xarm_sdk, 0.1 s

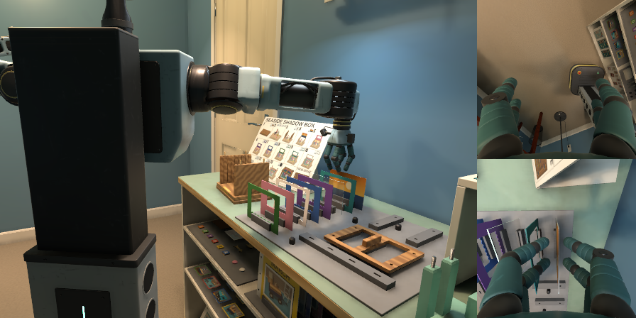R 434 -597 952, 0 0 -100, 59 -81 0, 20, tips 19 -18 131, 19 18 131, -19 18 131, -19 -18 131. L 385 421 1133, 0 0 -100, 0 -100 0, 112, tips 19 66 131, 19 -66 131, -19 -66 131, -19 66 131. Base. Camera -639 -319 1203, 97 7 -21, 7 -100 2
right.set_servo_cartesian([434.3, -596.7, 951.7, 179.9, 0.1, 36.2])
right.set_gripper_position(151)
right.move_thumb(18.6, -18.2, 130.9)
right.move_index(18.6, 17.8, 131.2)
right.move_middle(-18.6, 17.7, 131.2)
right.move_ring(-18.6, -17.9, 130.9)
left.set_servo_cartesian([384.9, 420.6, 1132.7, 180.0, 0.1, 0.0])
left.set_gripper_position(850)
left.move_thumb(18.6, 66.1, 131.1)
left.move_index(18.6, -66.1, 131.0)
left.move_middle(-18.6, -66.1, 131.0)
left.move_ring(-18.6, 66.1, 131.0)
base.move(0.0, 0.0, 0.0)

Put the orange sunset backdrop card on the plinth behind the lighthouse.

right.set_servo_cartesian([434.6, -594.9, 937.0, 180.3, 0.4, 35.7])
right.set_gripper_position(152)
right.move_index(18.6, 18.2, 131.3)
right.move_middle(-18.6, 18.1, 131.3)
right.move_ring(-18.6, -18.2, 131.0)
left.set_servo_cartesian([384.9, 420.4, 1132.8, 180.0, 0.1, 0.0])
base.move(0.1, 0.1, 0.0)
